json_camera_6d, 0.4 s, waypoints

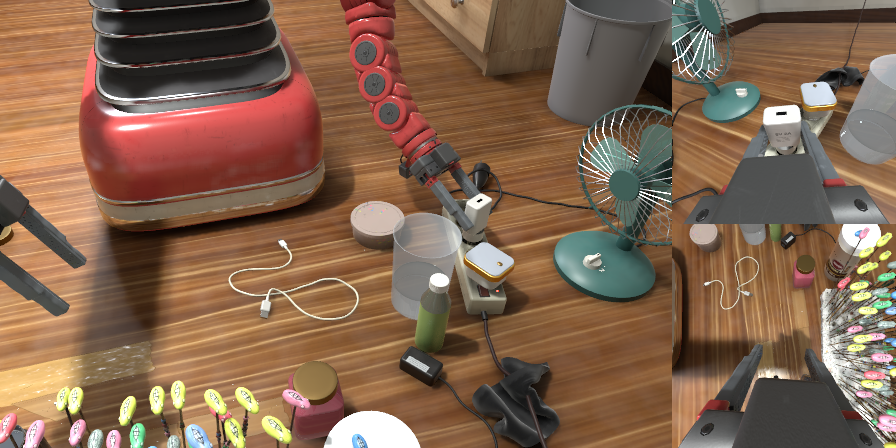R -312 65 640, 43 65 63, 7 67 -74, 62. L 244 -13 972, 57 80 -17, -75 43 -51, 43. Camera 713, 0 -76 -65
{"right": {"position": [-0.312, 0.065, 0.640], "rotation": [0.902, -0.359, -0.239, 0.069, 0.668, -0.741], "gripper": 0.062}, "left": {"position": [0.244, -0.013, 0.972], "rotation": [0.336, -0.415, -0.845, -0.748, 0.428, -0.507], "gripper": 0.043}}

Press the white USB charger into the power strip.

{"right": {"position": [-0.312, 0.065, 0.640], "rotation": [0.902, -0.359, -0.239, 0.069, 0.668, -0.741], "gripper": 0.062}, "left": {"position": [0.243, -0.005, 0.979], "rotation": [0.337, -0.414, -0.845, -0.747, 0.429, -0.508], "gripper": 0.033}}
